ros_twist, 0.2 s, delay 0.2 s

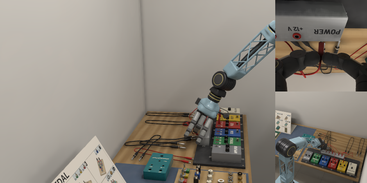R 662 -29 73, 46 14 -88, -17 98 7, 3, tips 0 -14 158, 30 97 176, 0 12 160, -30 94 176. Base. Camera 241 1500 722, 41 -87 -27, -91 -41 -5

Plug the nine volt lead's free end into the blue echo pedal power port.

twist: {linear: {x: -0.001, y: 0.001, z: -0.001}, angular: {x: -0.13, y: 0.83, z: 0.08}}
gripper: {position: 0.000}
thumb: {thumb_x: 0.000, thumb_y: 0.000, thumb_z: 0.000}
index: {index_x: 0.000, index_y: 0.000, index_z: 0.000}
middle: {middle_x: 0.000, middle_y: 0.000, middle_z: 0.000}
ring: {ring_x: 0.000, ring_y: 0.000, ring_z: 0.000}
cmd_vel: {linear: {x: 0.000, y: 0.000}, angular: {z: 0.00}}
